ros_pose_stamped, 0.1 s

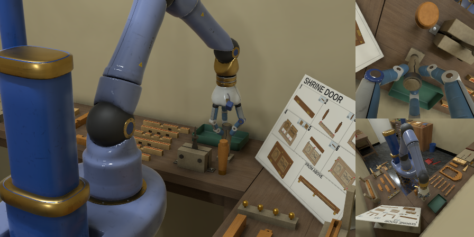R 510 -96 101, 3 -3 -100, 0 100 -3, 24, tips 0 -21 146, 13 9 145, -21 11 146. Base. Camera -808 -655 723, 81 45 -38, 49 -87 1
pose: {position: {x: 0.5098, y: -0.0957, z: 0.1007}, orientation: {x: 0.000, y: 1.000, z: -0.013, w: 0.014}}
gripper: {position: 0.0238}
thumb: {thumb_x: 0.0000, thumb_y: -0.0207, thumb_z: 0.1464}
index: {index_x: 0.0132, index_y: 0.0087, index_z: 0.1455}
middle: {middle_x: -0.0206, middle_y: 0.0107, middle_z: 0.1462}
base: {forward: 0.0000, left: 0.0000, turn_left: 0.000}

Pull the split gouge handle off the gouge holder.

pose: {position: {x: 0.5098, y: -0.0957, z: 0.1003}, orientation: {x: 0.000, y: 1.000, z: -0.013, w: 0.014}}
gripper: {position: 0.0090}
thumb: {thumb_x: 0.0000, thumb_y: -0.0178, thumb_z: 0.1449}
index: {index_x: 0.0112, index_y: 0.0067, index_z: 0.1445}
middle: {middle_x: -0.0166, middle_y: 0.0073, middle_z: 0.1442}
base: {forward: 0.0001, left: 0.0000, turn_left: 0.000}
